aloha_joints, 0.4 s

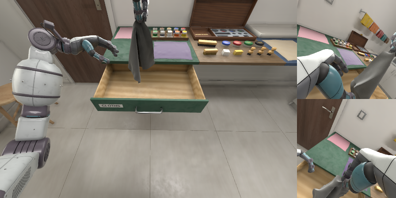R joints 150 27 -91 103 -102 87 -103, 747 44 1093, -1 0 -100, 100 -1 -1, 0, tips 21 49 154, 30 62 155, 3 60 153. L joints 67 32 -2 101 89 -81 32, 752 197 927, -25 -85 -47, -96 28 1, 63, tips 22 -16 153, 30 -100 155, 6 -99 154. Torso joints 280. Base. Camera 253 1 1222, 62 1 -79, 2 -100 0
[1.174, 0.562, -0.036, 1.761, 1.552, -1.409, 0.551, 0.53, 0.022, -0.016, 0.153, 0.030, -0.100, 0.155, 0.006, -0.099, 0.154, 2.616, 0.472, -1.581, 1.804, -1.787, 1.514, -1.797, 0.00, 0.021, 0.049, 0.154, 0.030, 0.062, 0.155, 0.003, 0.060, 0.153, 0.280, 0.000, 0.000, 0.000]

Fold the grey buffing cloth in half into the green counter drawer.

[1.182, 0.510, -0.103, 1.783, 1.512, -1.382, 0.565, 0.48, 0.022, -0.020, 0.154, 0.030, -0.096, 0.154, 0.006, -0.096, 0.154, 2.617, 0.472, -1.580, 1.803, -1.787, 1.514, -1.798, 0.00, 0.026, 0.089, 0.135, 0.028, 0.037, 0.142, 0.006, 0.050, 0.148, 0.280, 0.000, 0.000, 0.000]
